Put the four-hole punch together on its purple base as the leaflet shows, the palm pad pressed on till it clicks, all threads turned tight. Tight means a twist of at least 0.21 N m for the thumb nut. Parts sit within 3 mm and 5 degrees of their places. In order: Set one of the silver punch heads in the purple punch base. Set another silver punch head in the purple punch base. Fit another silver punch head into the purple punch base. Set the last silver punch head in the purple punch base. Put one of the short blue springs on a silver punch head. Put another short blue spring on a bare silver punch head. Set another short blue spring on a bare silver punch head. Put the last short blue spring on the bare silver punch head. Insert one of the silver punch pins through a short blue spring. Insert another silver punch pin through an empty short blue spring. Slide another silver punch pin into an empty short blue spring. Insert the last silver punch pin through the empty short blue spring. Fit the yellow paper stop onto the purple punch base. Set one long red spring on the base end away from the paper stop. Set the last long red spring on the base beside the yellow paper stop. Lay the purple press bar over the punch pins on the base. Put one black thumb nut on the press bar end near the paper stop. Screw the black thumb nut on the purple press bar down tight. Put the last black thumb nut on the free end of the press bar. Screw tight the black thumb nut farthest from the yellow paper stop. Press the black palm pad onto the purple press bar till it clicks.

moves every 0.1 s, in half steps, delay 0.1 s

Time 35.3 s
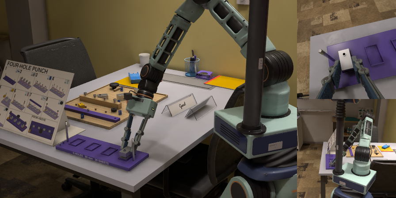C520 R476676612469583454415498553029e548546648

hold
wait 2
R500500500500500500513
hold
hold
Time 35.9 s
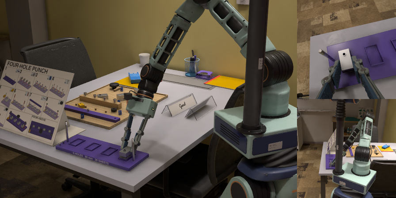C520 R476676612469583454416498554031e548546648

hold
R500492500
R500472500
R500448507503496502500
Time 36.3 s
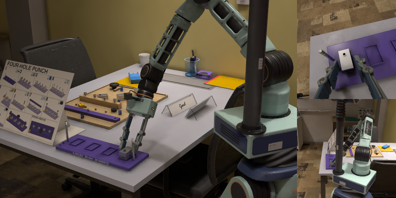C520 R476676612469583454416498554043e548546648

R501430524512484508500
R501434549522470514500
R504462577532456521500
R505492594539446524500
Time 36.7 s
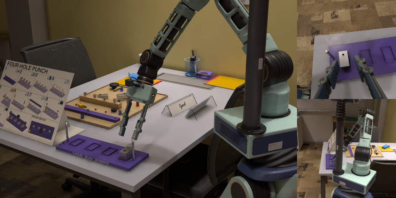C520 R476663618469585458410489543043e554536641

R503502600544440524500
R503500600545438523500
R504500603544438520500
R505502601544438517500
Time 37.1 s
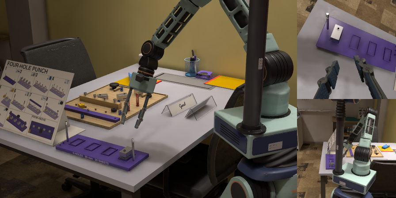C520 R477661639469591472406466494043e558535644

R504502599543438514500
R504500599546438511500
R505500601545438508500
R505500601546436506500
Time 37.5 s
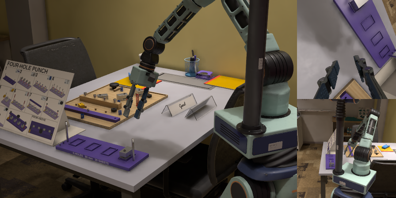C520 R478662661468594487426466441043e562537648

R506500600545436504500
R503498600546434499500
R505500601545436497500
R506502600547436495500
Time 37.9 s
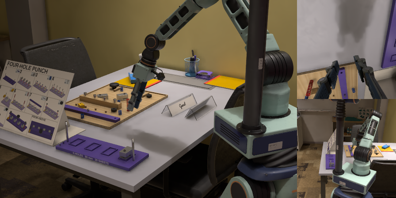C520 R479661683468595502466491406043e564541653

R506500600546436492500
R504498599545438489500
R503500600545438487500
R504500599544440484500e505530525
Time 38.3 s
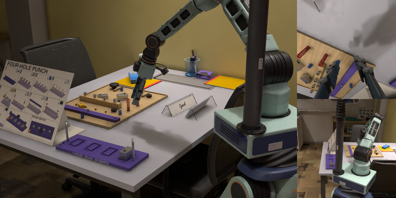C520 R481662705468593518515524404043e565546658

R505500601545438482500e503532524
R504500599545440479500e500530519
R506500600546440478500
R506500600545442475500
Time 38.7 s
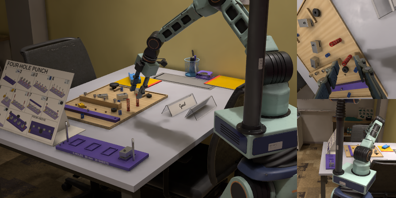C520 R481662727469589533560545434043e566553664

R506500600546442470500
R503498598545444468500
R503500600546444466500
R504500599545448465500
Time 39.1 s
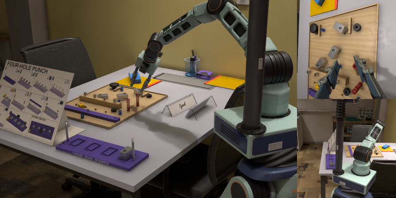C520 R483661749470582548589542484043e565562668

R504500599544450462500
R505508594541452463500
R503530579535462468500
R502544554525474476500
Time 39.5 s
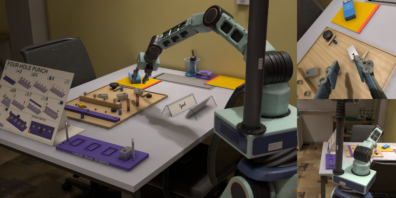C520 R484662770470574560594514530043e562575672

R498544525512488489500
R497532508
R497516501502500501500
hold
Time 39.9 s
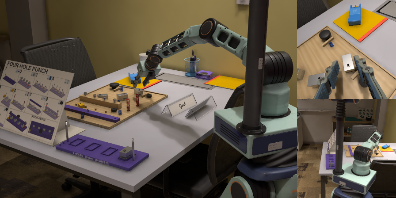C520 R484670778470570565591500542043e559586674

hold
hold
hold
R500518500
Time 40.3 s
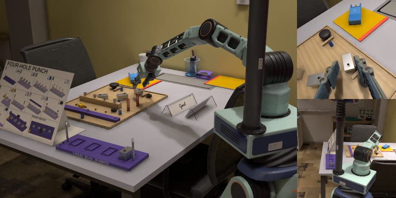C520 R484671778470570565591499542043e559586673

R502536501
R502538501500498500500
R502526501
hold
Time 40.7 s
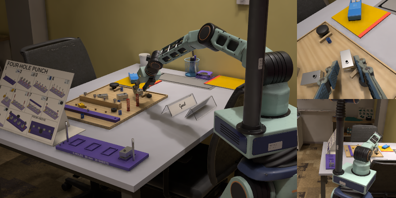C520 R484677778470570565590500543043e558590674

R498506499
hold
hold
R502500501500500500477
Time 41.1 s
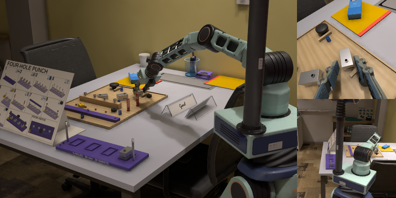C520 R484679778470570565590499543043e558592674

hold
hold
hold
hold
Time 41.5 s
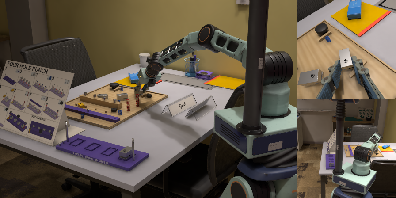C520 R484679778470570565590499543030e558592674

hold
R500496500
R500476500
R500448500
R500420500
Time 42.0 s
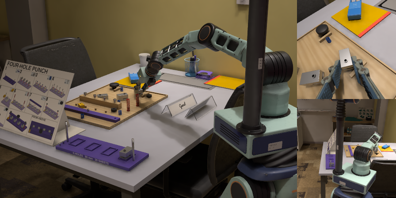C520 R484676778470570565590500543029e558590674

R500410500e522448500
R498426499
R500454500
R497480501
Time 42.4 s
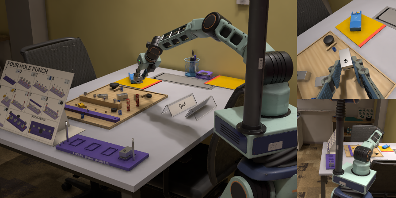C520 R484659778470570564590500543029e562580673

hold
hold
hold
hold
B498502498
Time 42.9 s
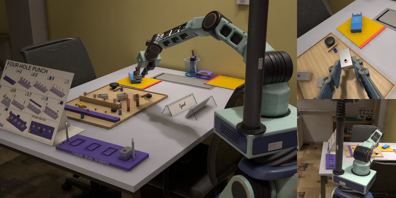C520 R484658778470570564590500543029e562579673

B495505496
B492509493
B489513489
B485517486
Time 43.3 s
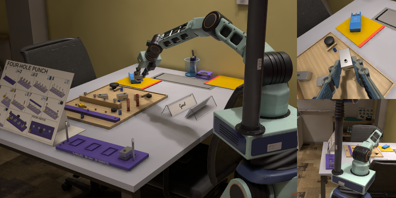C520 R485658777470570565591500542029e562579671

B482521483
B479524481
B477527479
B475529477
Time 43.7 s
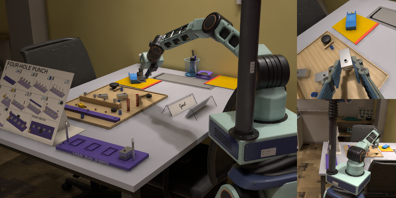C520 R489658772474570566593500537029e561579663

B473532474
B471534472
B469535471
B468536471
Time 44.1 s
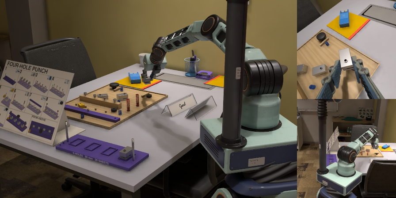C520 R495658764479570568595500530029e558579649

B467538469
B467540468
B466540468
B467539469
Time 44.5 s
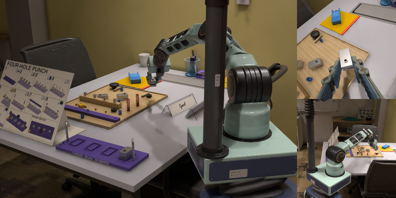C520 R501658754485570570598500521029e553579634

B467539469
B468538469
B469537470
B470534472
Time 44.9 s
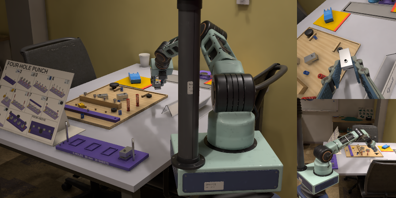C520 R506658743492570571599500511029e547579618

B471533473
B474530475
B476528477
B479525480
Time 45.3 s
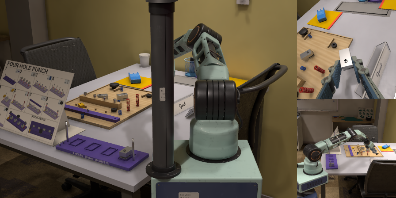C520 R510658733498570571600499503029e540579606

B481522483
B484518485
B487514488
B490511491
